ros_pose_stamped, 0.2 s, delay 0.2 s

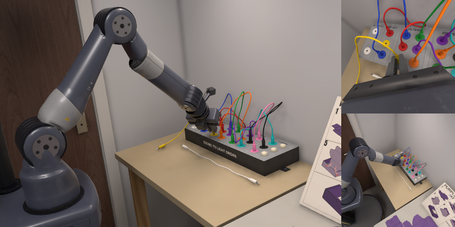R 651 162 84, 55 42 -72, 62 -79 1, 9. Base. Camera 61 -956 554, 34 89 -30, 91 -39 -11
pose: {position: {x: 0.6513, y: 0.1618, z: 0.0836}, orientation: {x: -0.877, y: -0.303, z: -0.353, w: 0.118}}
gripper: {position: 0.0090}
base: {forward: 0.0000, left: 0.0000, turn_left: 0.000}

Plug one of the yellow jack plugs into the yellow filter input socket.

pose: {position: {x: 0.6509, y: 0.1620, z: 0.0780}, orientation: {x: -0.877, y: -0.304, z: -0.353, w: 0.118}}
gripper: {position: 0.0001}
base: {forward: 0.0001, left: -0.0001, turn_left: 0.000}
